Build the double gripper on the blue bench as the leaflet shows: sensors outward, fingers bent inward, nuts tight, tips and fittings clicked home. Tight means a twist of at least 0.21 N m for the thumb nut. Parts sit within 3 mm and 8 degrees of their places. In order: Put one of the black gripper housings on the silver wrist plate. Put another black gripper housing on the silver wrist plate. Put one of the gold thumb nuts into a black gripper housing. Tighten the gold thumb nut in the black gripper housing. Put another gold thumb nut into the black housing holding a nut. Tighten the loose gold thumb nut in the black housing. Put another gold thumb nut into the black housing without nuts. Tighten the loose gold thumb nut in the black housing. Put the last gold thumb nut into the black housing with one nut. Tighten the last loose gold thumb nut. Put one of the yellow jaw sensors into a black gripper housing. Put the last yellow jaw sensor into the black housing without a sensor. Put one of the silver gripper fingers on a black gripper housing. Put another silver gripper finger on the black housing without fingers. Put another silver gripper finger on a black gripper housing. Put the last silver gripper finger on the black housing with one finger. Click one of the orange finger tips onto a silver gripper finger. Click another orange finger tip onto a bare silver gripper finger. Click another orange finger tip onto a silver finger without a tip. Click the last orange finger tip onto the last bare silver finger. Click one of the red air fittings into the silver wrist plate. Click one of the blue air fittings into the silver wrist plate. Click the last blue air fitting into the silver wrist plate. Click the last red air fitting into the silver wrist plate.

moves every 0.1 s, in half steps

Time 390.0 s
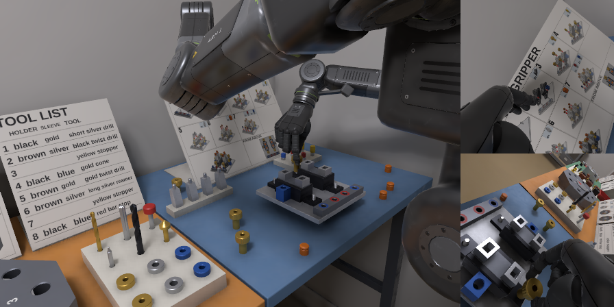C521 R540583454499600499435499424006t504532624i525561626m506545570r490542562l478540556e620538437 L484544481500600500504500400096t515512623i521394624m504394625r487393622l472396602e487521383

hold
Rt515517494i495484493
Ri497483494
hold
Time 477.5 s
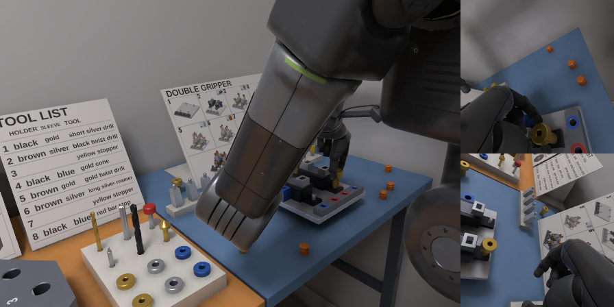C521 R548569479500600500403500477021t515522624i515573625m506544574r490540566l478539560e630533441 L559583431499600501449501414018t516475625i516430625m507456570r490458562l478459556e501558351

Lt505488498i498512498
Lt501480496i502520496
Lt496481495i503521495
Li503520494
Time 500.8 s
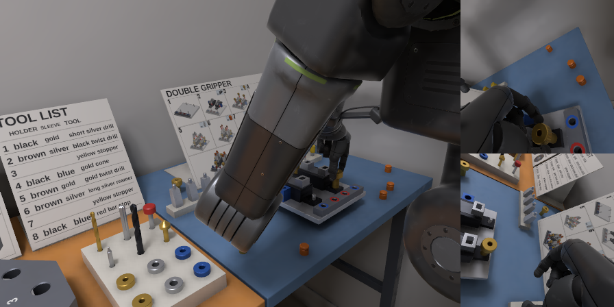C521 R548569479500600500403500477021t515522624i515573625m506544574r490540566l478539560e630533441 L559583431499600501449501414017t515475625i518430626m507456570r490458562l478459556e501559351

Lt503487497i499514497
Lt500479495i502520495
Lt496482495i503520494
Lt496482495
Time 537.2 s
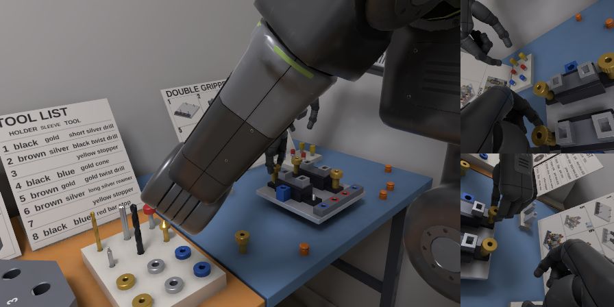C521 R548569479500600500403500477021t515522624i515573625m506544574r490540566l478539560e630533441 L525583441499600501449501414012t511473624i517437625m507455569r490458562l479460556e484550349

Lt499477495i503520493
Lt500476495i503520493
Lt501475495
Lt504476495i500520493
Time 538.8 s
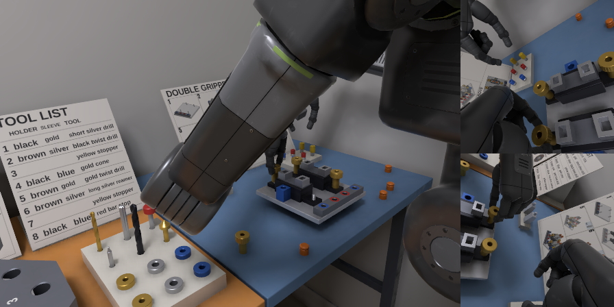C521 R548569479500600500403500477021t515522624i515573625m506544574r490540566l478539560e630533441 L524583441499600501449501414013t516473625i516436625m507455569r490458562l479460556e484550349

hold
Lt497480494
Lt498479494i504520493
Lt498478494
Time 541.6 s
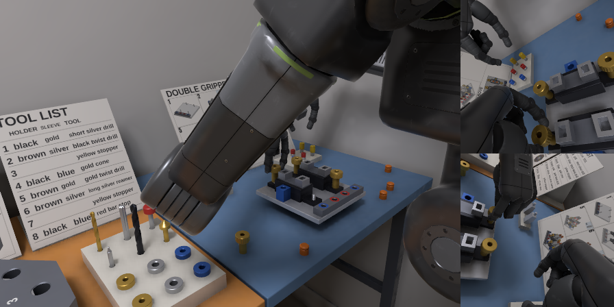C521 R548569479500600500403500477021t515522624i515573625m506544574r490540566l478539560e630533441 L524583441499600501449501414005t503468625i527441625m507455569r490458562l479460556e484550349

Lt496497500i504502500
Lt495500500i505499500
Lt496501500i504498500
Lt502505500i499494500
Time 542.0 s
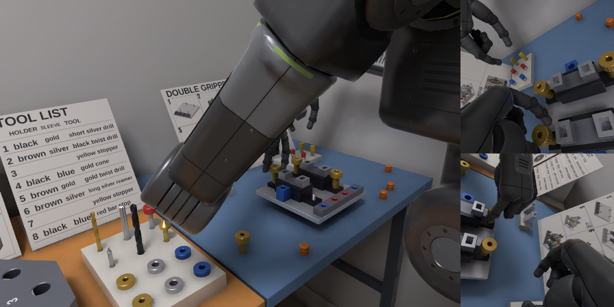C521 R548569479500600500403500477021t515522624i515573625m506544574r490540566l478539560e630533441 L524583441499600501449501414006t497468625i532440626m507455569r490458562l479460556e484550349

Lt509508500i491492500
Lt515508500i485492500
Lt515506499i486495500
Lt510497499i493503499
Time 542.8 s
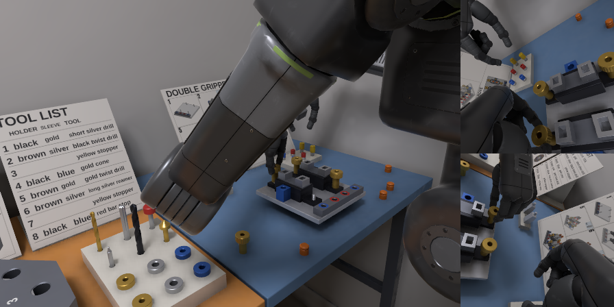C521 R548569479500600500403500477021t515522624i515573625m506544574r490540566l478539560e630533441 L525583441499600501449501414012t514473624i516436626m507455569r490458562l479460556e484550349

Lt497480494i504519493
Lt498479494i504520493
Lt498477495i504520493
Lt500476495i503520493
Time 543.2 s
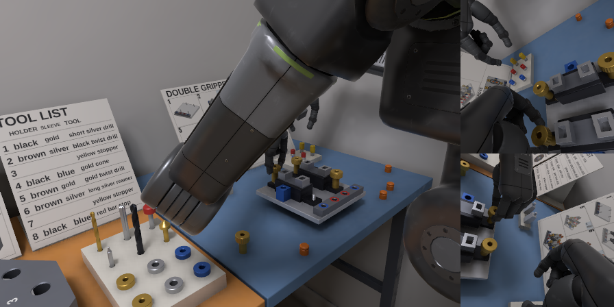C521 R548569479500600500403500477021t515522624i515573625m506544574r490540566l478539560e630533441 L525583441499600501449501414011t508472625i521437626m507455569r490458562l479460556e484550349

Lt501476495i501520493
Lt503476495i499520493
Lt506476496i497520493
Lt496496500i504503500
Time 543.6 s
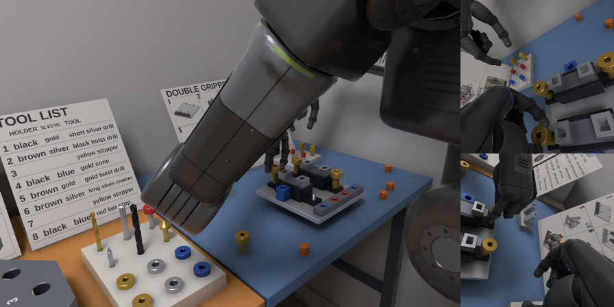C521 R548569479500600500403500477021t515522624i515573625m506544574r490540566l478539560e630533441 L525583441499600501449501414004t502468625i528442625m507455569r490458562l479460556e484550349

Lt496499500i505499500
Lt495501500i504498500
Lt499503500i501496500
Lt506506500i494493500
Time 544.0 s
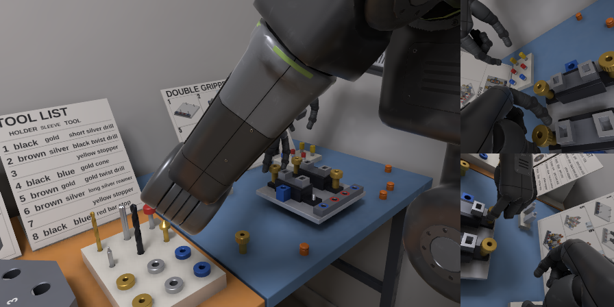C521 R548569479500600500403500477021t515522624i515573625m506544574r490540566l478539560e630533441 L524583441499600501449501414008t498470625i531438626m507455569r490458562l479460556e484550349

Lt514508500i487492500
Lt516507499i484494500
Lt512501499i490500500
Lt506491498i497509498
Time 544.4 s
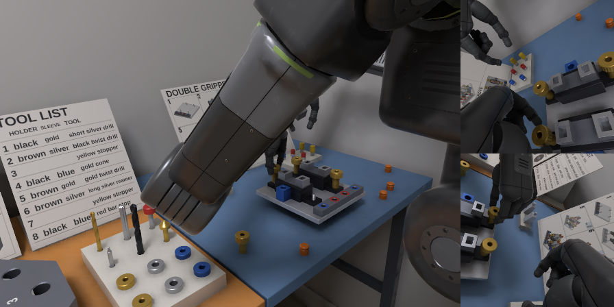C521 R548569479500600500403500477021t515522624i515573625m506544574r490540566l478539560e630533441 L524583441499600501449501414016t515475624i515433626m507455569r490458562l479460556e484550349

Lt502482496i501518495
Lt502479495i503520494
Lt497481495
Lt497480495i504519494
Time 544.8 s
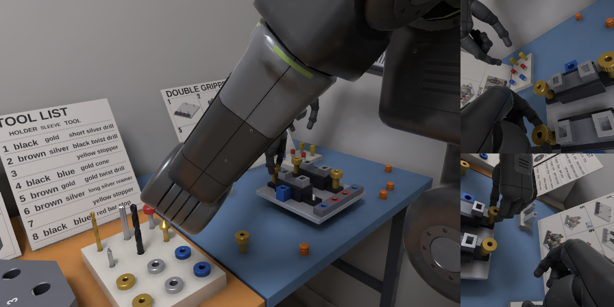C521 R548569479500600500403500477021t515522624i515573625m506544574r490540566l478539560e630533441 L524583441499600501449501414012t514473625i516436625m507455569r490458562l479460556e484550349

Lt497479494i504520493
Lt498478494
Lt500477495i502520493
Lt502477495i501520493
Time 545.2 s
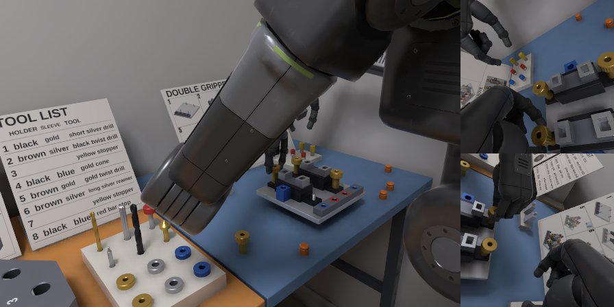C521 R548569479500600500403500477021t515522624i515573625m506544574r490540566l478539560e630533441 L525583441499600501449501414009t506471625i523438625m507455569r490458562l479460556e484550349

Lt504476495i500520493
Lt505477496i497520493
Lt507478496i495519493
Lt497498500i504501500
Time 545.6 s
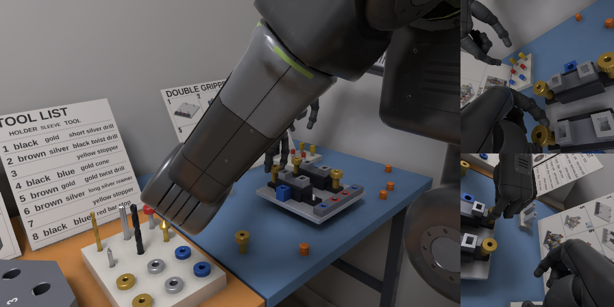C521 R548569479500600500403500477021t515522624i515573625m506544574r490540566l478539560e630533441 L525583441499600501449501414004t501467625i528442625m507455569r490458562l479460556e484550349

Lt495500500i506498500
Lt496503500i503496500
Lt502506500i497493500
Lt511508500i490492500
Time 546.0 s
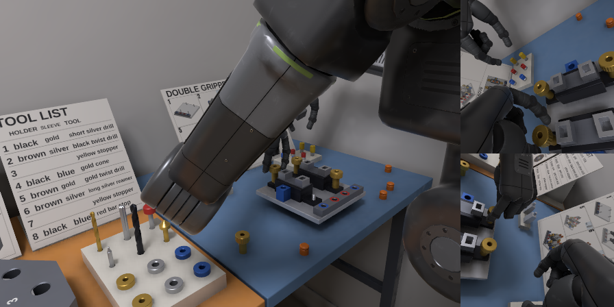C521 R548569479500600500403500477021t515522624i515573625m506544574r490540566l478539560e630533441 L524583441499600501449501414008t498469625i531438625m507455569r490458562l479460556e484550349

Lt516508500i485493500
Lt514504499i487497500
Lt508495499i493505499
Lt504485497i500515497
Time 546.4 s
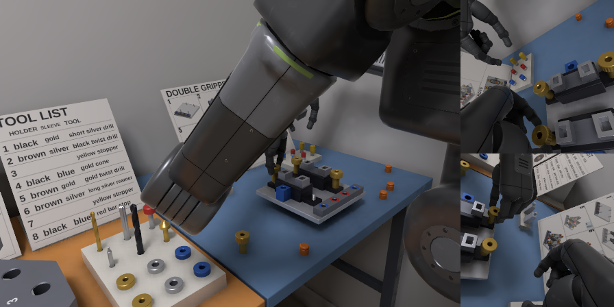C521 R548569479500600500403500477021t515522624i515573625m506544574r490540566l478539560e630533441 L524583441499600501449501414014t515474624i515434625m507455569r490458562l479460556e484550349

Lt502479495i503521495
Lt497480494i503520494
hold
Lt498480494i504520493
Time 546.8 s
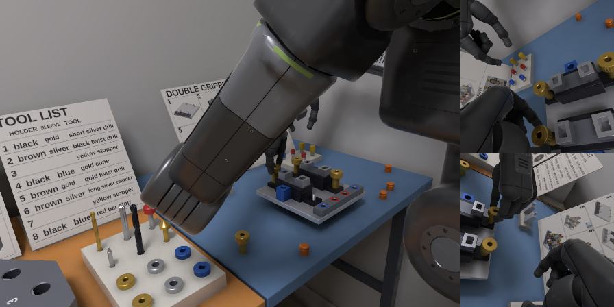C521 R548569479500600500403500477021t515522624i515573625m506544574r490540566l478539560e630533441 L525583441499600501449501414012t513473624i515436625m507455569r490458562l479460556e484550349

Lt498479494
Lt499477495i505520493
Lt500476495i503521493
Lt502476495
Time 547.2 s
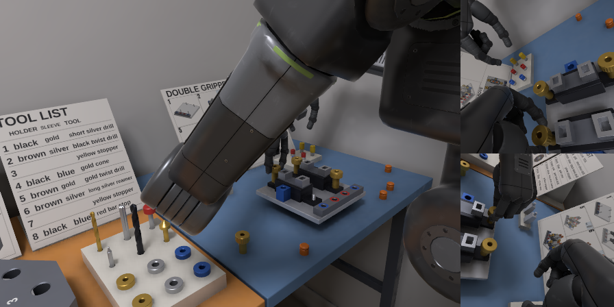C521 R548569479500600500403500477021t515522624i515573625m506544574r490540566l478539560e630533441 L524583441499600501449501414008t505470624i525439625m507455569r490458562l479460556e484550349

Lt504476496i497520493
Li496520493
Lt497497500i503502500
Lt496501500i504498500
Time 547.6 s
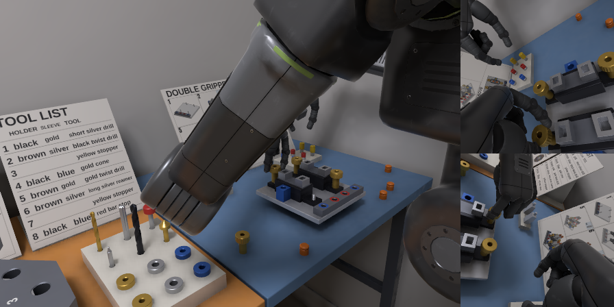C521 R548569479500600500403500477021t515522624i515573625m506544574r490540566l478539560e630533441 L524583441499600501449501414003t499467625i530442625m507455569r490458562l479460556e484550349

Lt497502500i503496500
Lt501504500i500495500
Lt508507500i493492500
Lt515509500i486492500
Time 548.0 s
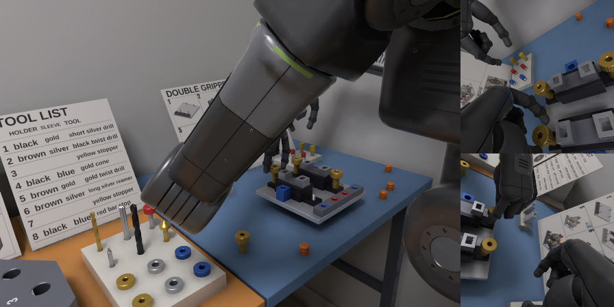C521 R548569479500600500403500477021t515522624i515573625m506544574r490540566l478539560e630533441 L524583441499600501449501414012t503472625i527435625m507455569r490458562l479460556e484550349

Lt516507500i485494500
L500500497t511499499i491502499
Lt505489498i498512498
Lt502480496i502520496
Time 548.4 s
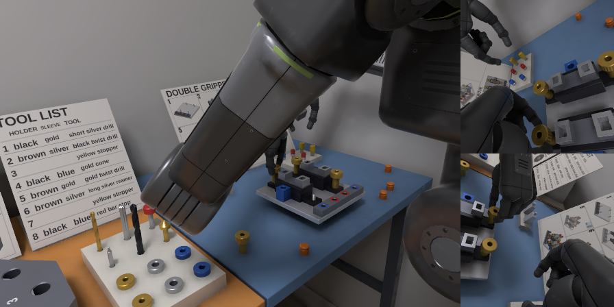C521 R548569479500600500403500477021t515522624i515573625m506544574r490540566l478539560e630533441 L524583441499600501449501414013t516474624i516435625m507455569r490458562l479460556e484550349

Lt497480495i503520495
Li503519494
Lt497480494i503519493
Lt498479494i503520493
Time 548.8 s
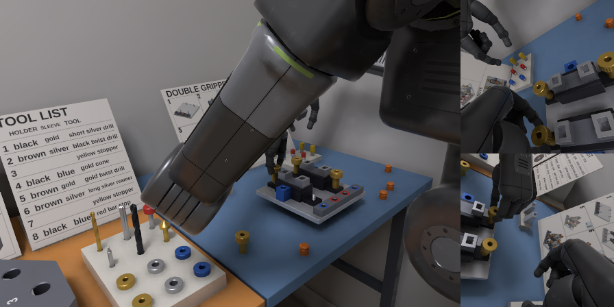C521 R548569479500600500403500477021t515522624i515573625m506544574r490540566l478539560e630533441 L525583441499600501449501414012t512473625i517437626m507455569r490458562l479460556e484550349

Lt498478494i503520493
Lt499477495i503520493
Lt500476495i502520493
Lt502475495i501521493
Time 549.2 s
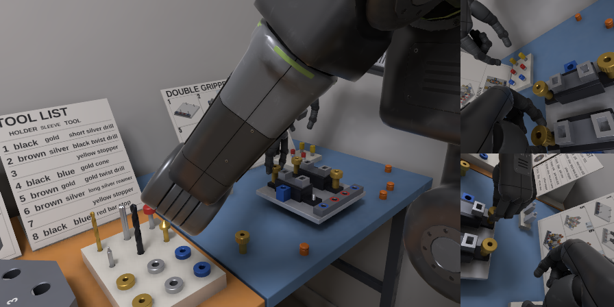C521 R548569479500600500403500477021t515522624i515573625m506544574r490540566l478539560e630533441 L525583441499600501449501414009t506471625i523439626m507455569r490458562l479460556e484550349

Lt504475495
Lt496495500i505503500
Lt496498500i505500500
Lt495500500i505498500
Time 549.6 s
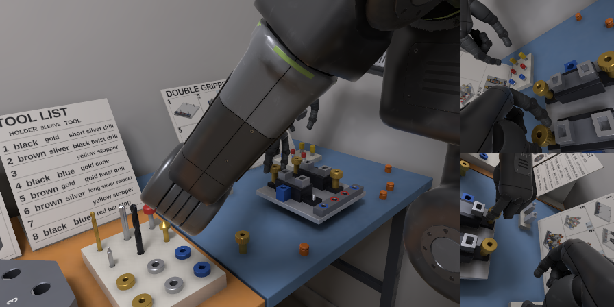C521 R548569479500600500403500477021t515522624i515573625m506544574r490540566l478539560e630533441 L524583441499600501449501414005t499468625i531441626m507455569r490458562l479460556e484550349

Lt498502499i502497499
Lt504506500i495493500
Lt513508500i488492500
Lt516508500i484493500
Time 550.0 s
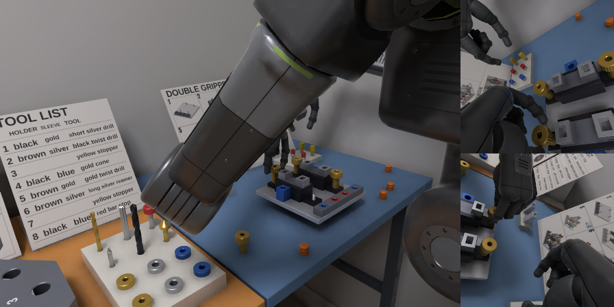C521 R548569479500600500403500477021t515522624i515573625m506544574r490540566l478539560e630533441 L524583441499600501449501414015t507474625i523433626m507455569r490458562l479460556e484550349

Lt513503499i488498500
Lt507493498i495507499
Lt503483496i501517496
Lt501479495i503521494
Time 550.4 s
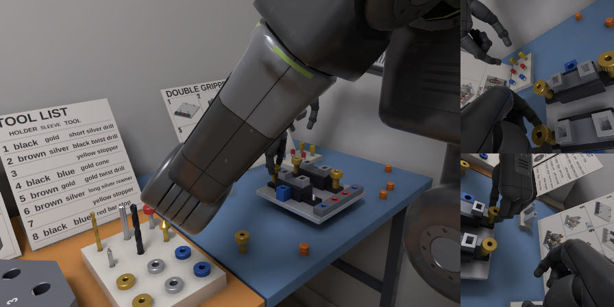C521 R548569479500600500403500477021t515522624i515573625m506544574r490540566l478539560e630533441 L524583441499600501449501414013t516473624i515435625m507455569r490458562l479460556e484550349

Lt497481495i503520494
Lt497481495
Lt497480494i504520493
Lt498478495i505520493
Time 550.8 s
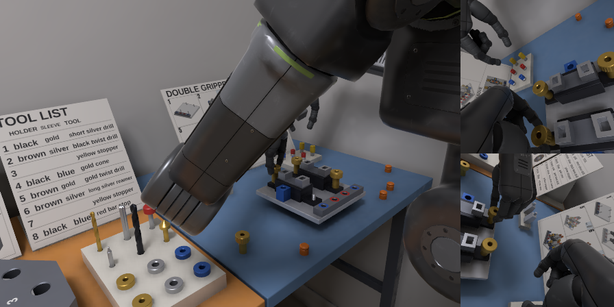C521 R548569479500600500403500477021t515522624i515573625m506544574r490540566l478539560e630533441 L525583441499600501449501414012t512473624i517436625m507455569r490458562l479460556e484550349

Lt499477495i505520493
Lt500476495i503520493
Li500521493
Lt505477496
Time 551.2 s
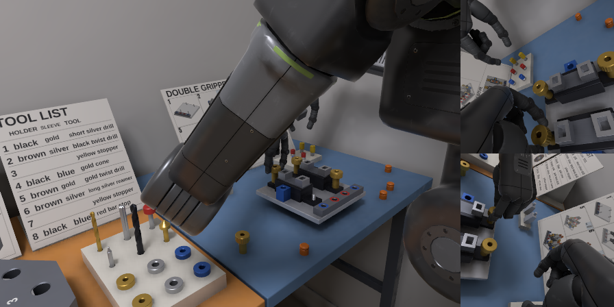C521 R548569479500600500403500477021t515522624i515573625m506544574r490540566l478539560e630533441 L525583441499600501449501414006t503469624i526440625m507455569r490458562l479460556e484550349

Lt507477496i496520493
Lt497497500i504501500
Lt495500500i505499500
Lt496502500i504497500
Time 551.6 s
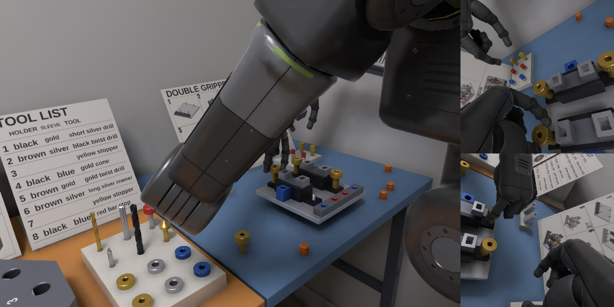C521 R548569479500600500403500477021t515522624i515573625m506544574r490540566l478539560e630533441 L524583441499600501449501414005t498468625i531441626m507455569r490458562l479460556e484550349

Lt501505500i498494500
Lt509508500i491492500
Lt515508500i485492500
Lt515506500i486495500
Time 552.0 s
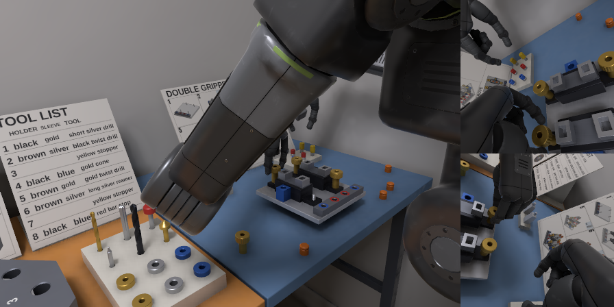C521 R548569479500600500403500477021t515522624i515573625m506544574r490540566l478539560e630533441 L524583441499600501449501414017t510475625i520431626m507455569r490458562l479460556e484550349

Lt510497499i493504499
Lt504487497i499514497
Lt502480495i503521495
Lt497480494i503520494
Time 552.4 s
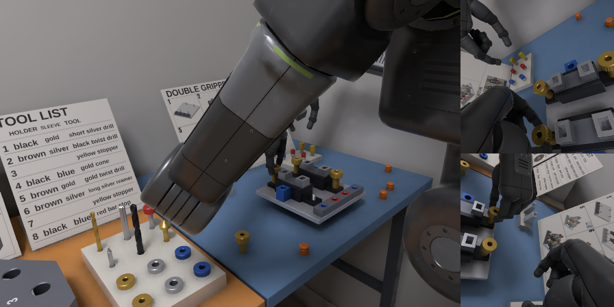C521 R548569479500600500403500477021t515522624i515573625m506544574r490540566l478539560e630533441 L524583441499600501449501414012t516473625i516436625m507455569r490458562l479460556e484550349

hold
Lt497480494i503519493
Lt498479494i504520493
Lt499478495
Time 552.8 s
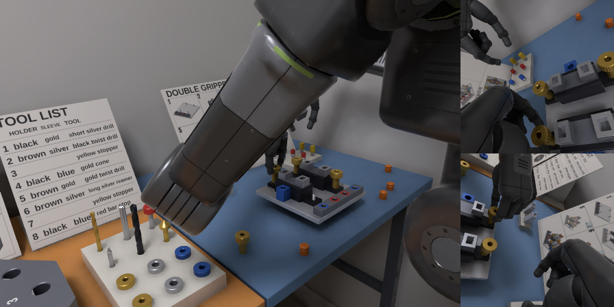C521 R548569479500600500403500477021t515522624i515573625m506544574r490540566l478539560e630533441 L525583441499600501449501414011t510473624i519437625m507455569r490458562l479460556e484550349

Lt500477495i503520493
Lt501476495i501520493
Lt503475495i500521493
hold
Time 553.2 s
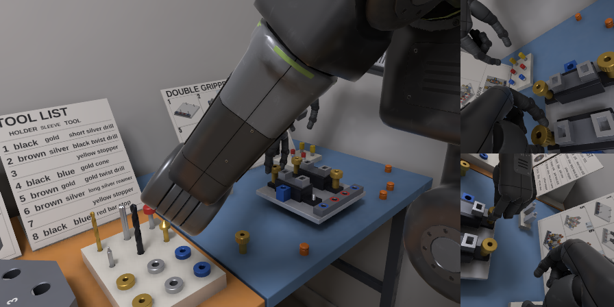C521 R548569479500600500403500477021t515522624i515573625m506544574r490540566l478539560e630533441 L525583441499600501449501414005t503469625i527441625m507455569r490458562l479460556e484550349

Lt496496500i503502500
Lt496499500i504499500
Lt495501500i504498500
Lt499503500i501496500
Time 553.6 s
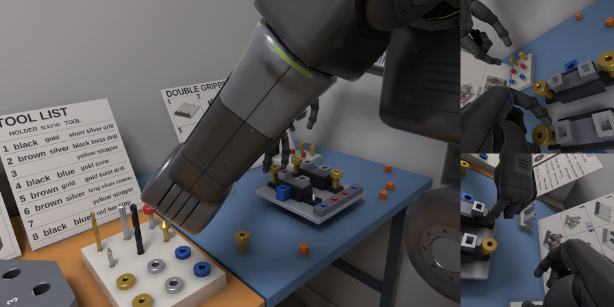C521 R548569479500600500403500477021t515522624i515573625m506544574r490540566l478539560e630533441 L524583441499600501449501414006t497468625i532440625m507455569r490458562l479460556e484550349

Lt506507500i494493500
Lt514508500i487492500
Lt516507500i484494500
Lt512501499i490500500
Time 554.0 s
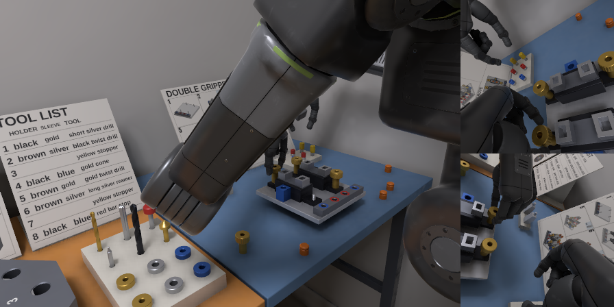C521 R548569479500600500403500477021t515522624i515573625m506544574r490540566l478539560e630533441 L524583441499600501449501414018t513476625i517431626m507455569r490458562l479460556e484550349

Lt506491498i497509498
Lt502482496i502518496
Lt501479495i502520495
Lt497481495i503519494
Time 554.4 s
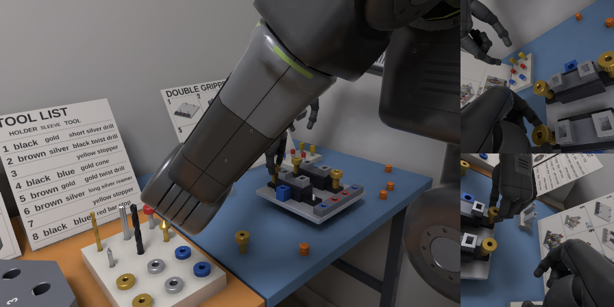C521 R548569479500600500403500477021t515522624i515573625m506544574r490540566l478539560e630533441 L524583441499600501449501414012t516473625i515436626m507455569r490458562l479460556e484550349

Lt497480494i504520493
Lt497479494
Lt498478494
Lt500477495i503520493
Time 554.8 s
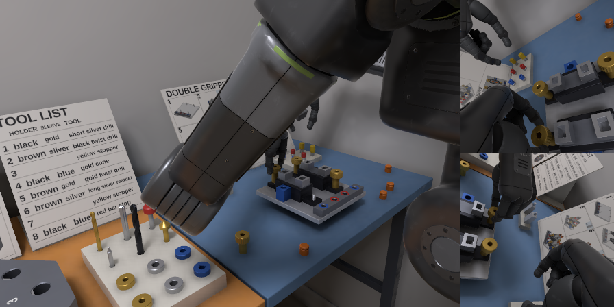C521 R548569479500600500403500477021t515522624i515573625m506544574r490540566l478539560e630533441 L525583441499600501449501414011t509472624i519437626m507455569r490458562l479460556e484550349

Lt501476495i503520493
Lt502476495i501521493
Lt505476496i498520493
Li496520493
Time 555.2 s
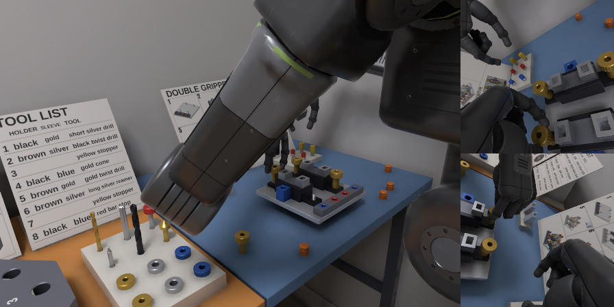C521 R548569479500600500403500477021t515522624i515573625m506544574r490540566l478539560e630533441 L524583441499600501449501414004t502468625i528441625m507455569r490458562l479460556e484550349

Lt496498500i504501500
Lt495501500i504497500
Lt497503500i502496500
Lt503506500i497493500
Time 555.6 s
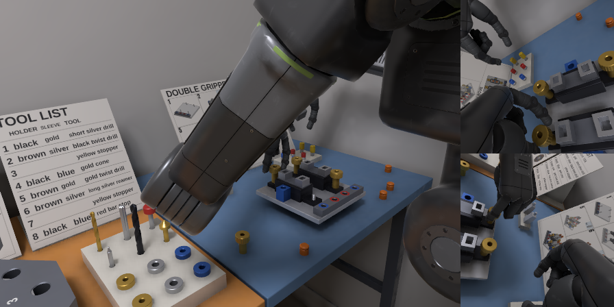C521 R548569479500600500403500477021t515522624i515573625m506544574r490540566l478539560e630533441 L524583441499600501449501414006t498468625i532439625m507455569r490458562l479460556e484550349

Lt511508500i490492500
Lt516508500i485493500
Lt514504499i487497500
Lt508495498i493505499
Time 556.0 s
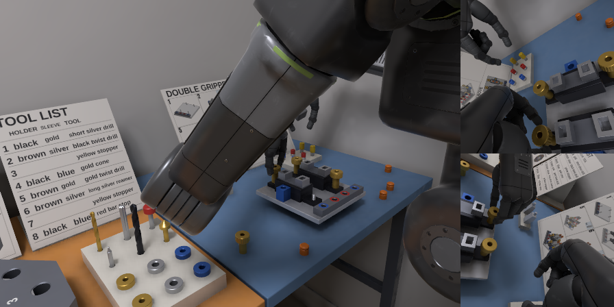C521 R548569479500600500403500477021t515522624i515573625m506544574r490540566l478539560e630533441 L524583441499600501449501414017t515476625i516432625m507455569r490458562l479460556e484550349

Lt504485497i500515497
Lt502479495i503520495
Lt497480495i503520494
Li503520494
Lt498480494i504520493
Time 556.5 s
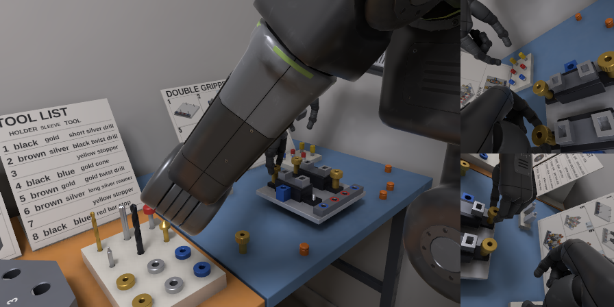C521 R548569479500600500403500477021t515522624i515573625m506544574r490540566l478539560e630533441 L525583441499600501449501414012t513473624i515436625m507455569r490458562l479460556e484550349

Lt498479494
Lt499477495i504520493
Lt500476495i503521493
Li502521493
